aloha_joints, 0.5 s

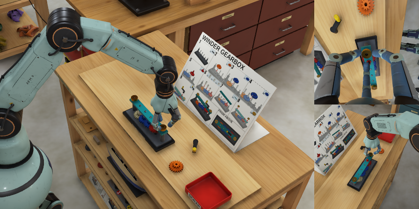R joints 32 27 94 5 53 -167, 436 -272 127, 0 1 -100, -67 74 1, 33, tips 0 -25 146, 21 12 146, -22 12 146. Torso joints 279. Base. Camera -288 -1022 1222, 49 53 -69, 75 -66 2
[0.555, 0.467, 1.636, 0.094, 0.931, -2.908, 0.23, 0.000, -0.025, 0.146, 0.021, 0.012, 0.146, -0.022, 0.012, 0.146, 0.279, 0.000, 0.000, 0.000]

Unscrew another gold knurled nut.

[0.556, 0.455, 1.628, 0.092, 0.951, -2.907, 0.33, 0.000, -0.034, 0.149, 0.029, 0.017, 0.148, -0.029, 0.017, 0.149, 0.279, 0.000, 0.000, 0.000]
